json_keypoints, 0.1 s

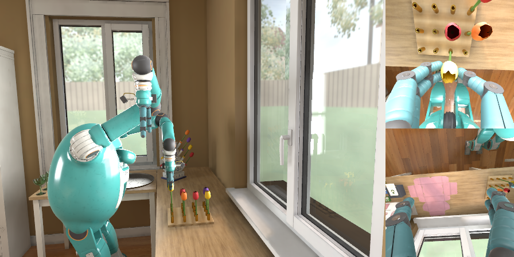R 288 -418 557, 0 0 -100, 0 100 0, 126, tips 0 -75 146, 12 74 147, -12 74 147. L 379 22 197, 1 1 -100, 1 -100 -1, 23, tips 0 21 145, 12 -20 146, -12 -18 146. Base. Camera 366 -1341 656, 10 99 -10, 99 -11 -2
{"right": {"points": [287.4, -417.4, 677.1, 287.5, -490.6, 557.2, 287.6, -344.5, 556.9], "thumb": [0.0, -74.9, 145.6], "index": [11.5, 73.6, 146.7], "middle": [-11.5, 73.6, 146.7]}, "left": {"points": [377.9, 20.7, 317.3, 378.8, 0.3, 197.1, 378.4, 43.1, 197.5], "thumb": [0.0, 20.7, 144.9], "index": [11.5, -20.1, 146.0], "middle": [-11.5, -18.2, 146.4]}, "base": [0.0, 0.0, 0.000]}

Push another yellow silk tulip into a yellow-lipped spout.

{"right": {"points": [287.6, -417.5, 676.6, 287.7, -490.8, 556.8, 287.8, -344.7, 556.5]}, "left": {"points": [379.3, 39.1, 339.2, 382.0, 30.2, 218.8, 378.9, 57.8, 219.9], "thumb": [0.0, 5.7, 139.9], "index": [11.5, -7.7, 142.1], "middle": [-11.5, -5.8, 142.4]}, "base": [0.0, 0.1, 0.000]}
